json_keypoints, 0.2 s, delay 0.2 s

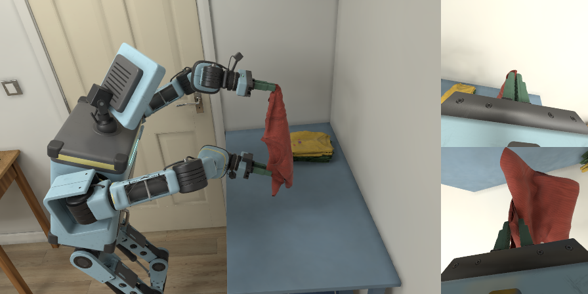R 638 48 219, 94 -15 -30, 15 99 -4, 18. L 663 75 568, 96 -1 -27, -2 -100 0, 3. Base. Camera 556 -1100 1157, -7 82 -57, 99 1 -11
{"right": {"points": [525.3, 66.3, 254.8, 635.6, 29.2, 220.1, 641.2, 66.8, 218.4]}, "left": {"points": [547.5, 76.9, 599.8, 663.0, 63.7, 567.7, 663.3, 86.7, 567.8]}, "base": [0.0, 0.0, 0.000]}

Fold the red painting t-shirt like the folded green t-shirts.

{"right": {"points": [525.3, 67.3, 254.9, 636.1, 33.7, 220.0, 640.6, 62.4, 218.7]}, "left": {"points": [547.4, 76.9, 599.9, 662.8, 62.2, 567.9, 663.2, 88.1, 567.9]}, "base": [0.1, 0.1, 0.000]}
